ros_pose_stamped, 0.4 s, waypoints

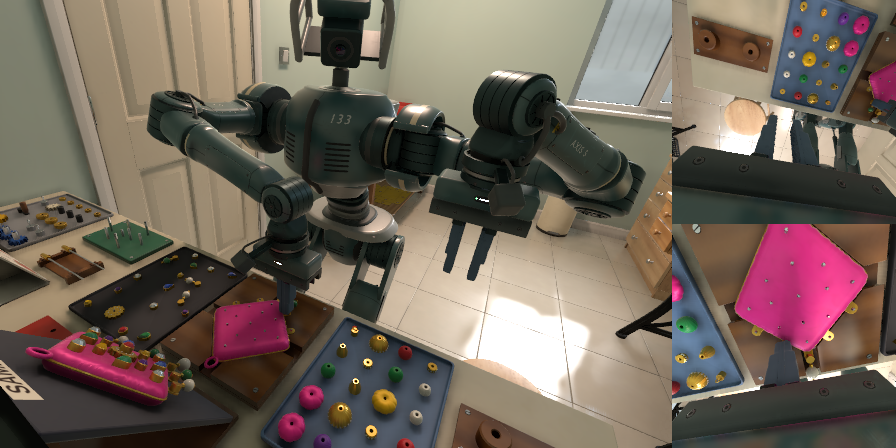R 382 125 42, 1 0 -100, 3 -100 0, 0. L 333 384 210, 0 -1 -100, 7 -100 1, 20. Base. Camera 740 411 451, -78 -43 -46, -51 86 7
right_pose: {position: {x: 0.3824, y: 0.1252, z: 0.0417}, orientation: {x: 1.000, y: 0.015, z: 0.004, w: 0.002}}
right_gripper: {position: 0.0000}
left_pose: {position: {x: 0.3325, y: 0.3844, z: 0.2103}, orientation: {x: 0.999, y: 0.033, z: -0.003, w: 0.005}}
left_gripper: {position: 0.0200}
base: {forward: 0.0000, left: 0.0000, turn_left: 0.000}

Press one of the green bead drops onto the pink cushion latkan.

right_pose: {position: {x: 0.3823, y: 0.1245, z: 0.0482}, orientation: {x: 1.000, y: 0.015, z: 0.002, w: 0.000}}
left_pose: {position: {x: 0.3332, y: 0.3846, z: 0.2103}, orientation: {x: 0.999, y: 0.033, z: -0.003, w: 0.005}}
base: {forward: -0.0002, left: -0.0003, turn_left: 0.000}
